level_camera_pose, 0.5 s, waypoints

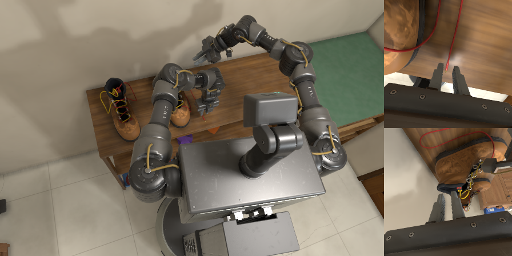R 118 941 797, -64 77 -6, 26 14 -96, 14. L 183 1147 635, 0 100 -1, 94 0 35, 20. Base. Camera 1196, 9 90 43, 99 -10 0
R530735449436577494526514404014 L546787409500600499594500535020 B500500500

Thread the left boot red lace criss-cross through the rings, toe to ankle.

R529735450 L545788409500600499594501535020
